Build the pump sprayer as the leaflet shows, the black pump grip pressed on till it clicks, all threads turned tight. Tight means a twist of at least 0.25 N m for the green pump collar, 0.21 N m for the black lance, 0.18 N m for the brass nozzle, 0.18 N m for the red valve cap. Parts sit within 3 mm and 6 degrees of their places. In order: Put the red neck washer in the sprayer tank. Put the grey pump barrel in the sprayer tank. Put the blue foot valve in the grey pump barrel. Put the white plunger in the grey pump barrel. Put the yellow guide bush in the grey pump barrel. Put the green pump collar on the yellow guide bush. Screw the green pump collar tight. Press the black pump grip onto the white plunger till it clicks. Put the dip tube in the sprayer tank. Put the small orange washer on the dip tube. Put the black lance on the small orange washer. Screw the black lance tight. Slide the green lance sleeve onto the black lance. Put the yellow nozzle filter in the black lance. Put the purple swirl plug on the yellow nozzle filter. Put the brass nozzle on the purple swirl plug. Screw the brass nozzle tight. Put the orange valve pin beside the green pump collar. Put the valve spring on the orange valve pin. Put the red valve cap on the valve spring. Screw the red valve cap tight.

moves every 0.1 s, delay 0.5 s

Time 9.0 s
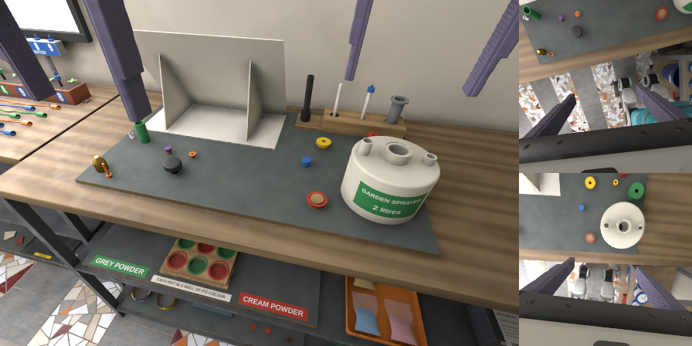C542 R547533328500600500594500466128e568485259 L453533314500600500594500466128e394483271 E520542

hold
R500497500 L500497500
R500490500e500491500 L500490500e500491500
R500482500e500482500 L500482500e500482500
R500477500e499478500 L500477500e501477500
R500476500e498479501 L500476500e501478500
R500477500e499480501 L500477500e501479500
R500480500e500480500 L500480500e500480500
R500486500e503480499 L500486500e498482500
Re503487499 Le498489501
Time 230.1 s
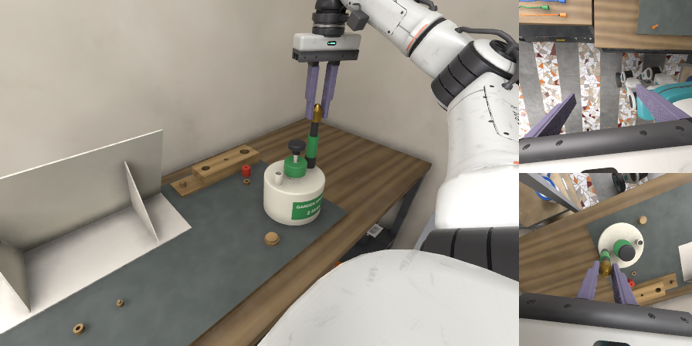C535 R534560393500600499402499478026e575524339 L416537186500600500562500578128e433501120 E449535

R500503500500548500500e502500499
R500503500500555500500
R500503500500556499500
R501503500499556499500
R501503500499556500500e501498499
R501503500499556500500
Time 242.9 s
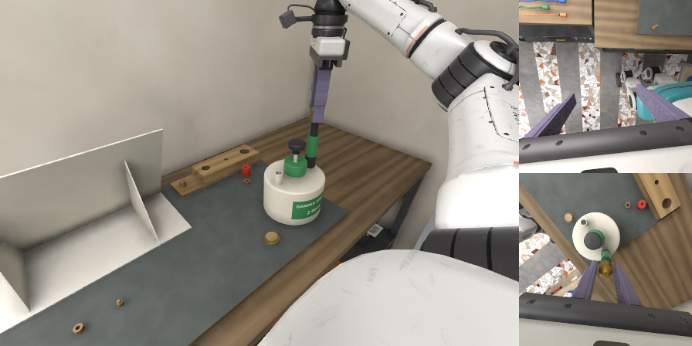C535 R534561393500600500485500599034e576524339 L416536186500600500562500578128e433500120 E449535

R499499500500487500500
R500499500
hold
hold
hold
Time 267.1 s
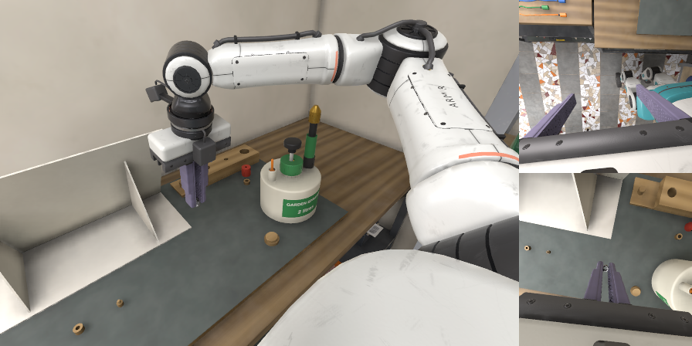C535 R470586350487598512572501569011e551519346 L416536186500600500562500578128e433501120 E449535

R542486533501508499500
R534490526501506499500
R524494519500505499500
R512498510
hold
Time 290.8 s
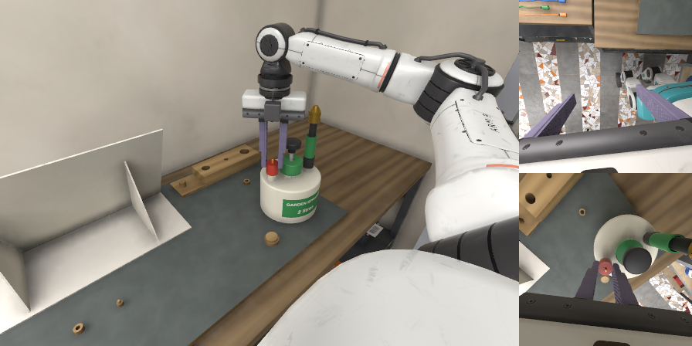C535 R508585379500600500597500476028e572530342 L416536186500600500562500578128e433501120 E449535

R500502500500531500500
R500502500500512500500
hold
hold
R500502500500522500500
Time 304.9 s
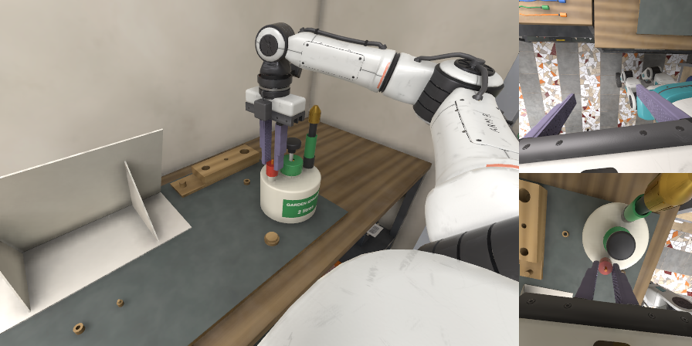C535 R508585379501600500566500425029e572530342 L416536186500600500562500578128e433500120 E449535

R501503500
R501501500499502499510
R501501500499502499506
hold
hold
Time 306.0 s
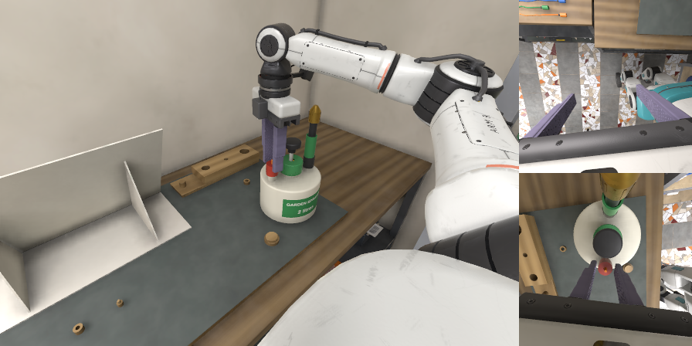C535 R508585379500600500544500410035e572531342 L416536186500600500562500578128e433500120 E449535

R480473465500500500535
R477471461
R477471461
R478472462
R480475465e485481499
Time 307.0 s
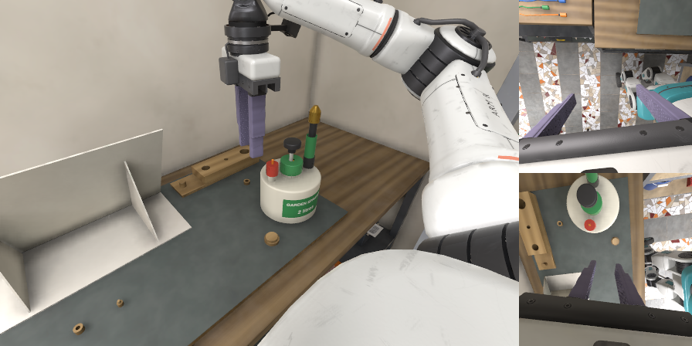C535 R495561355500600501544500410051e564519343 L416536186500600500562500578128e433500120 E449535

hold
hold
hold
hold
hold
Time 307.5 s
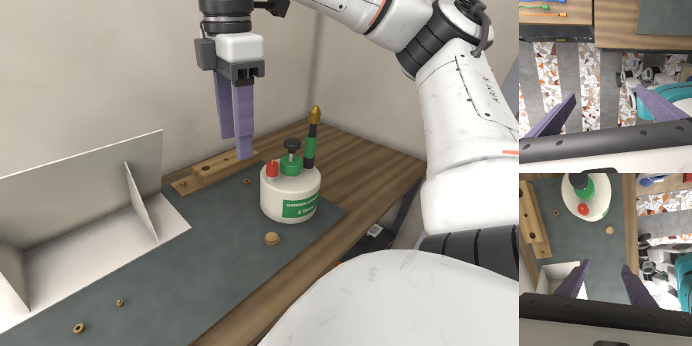C535 R490554346500600500544500410070e560513342 L415537186500600500562500578128e433501120 E449535

hold
hold
hold
hold
hold
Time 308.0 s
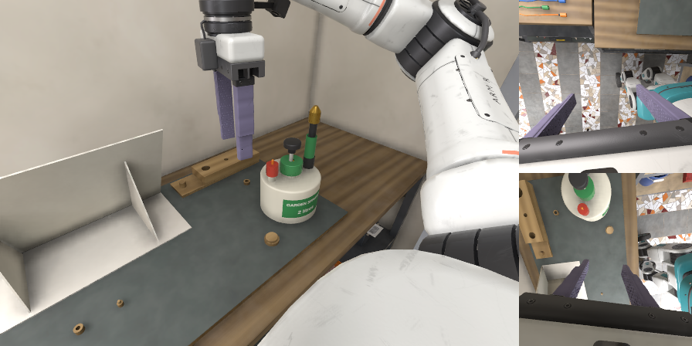C535 R490554346500600500544500410070e560513342 L416537186500600500562500578128e433501120 E449535

hold
hold
hold
hold
hold
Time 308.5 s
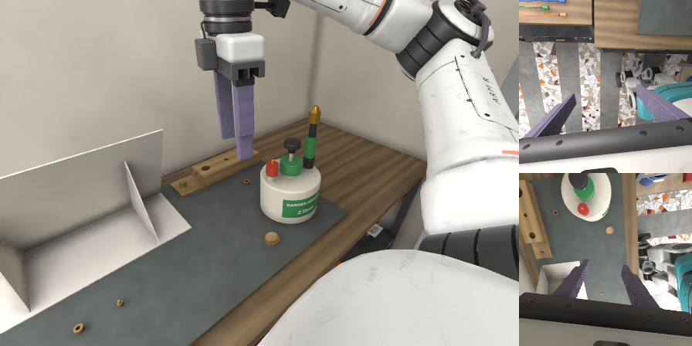C535 R490554346500600500544500410070e560513342 L416537186500600500562500578128e433501120 E449535

done
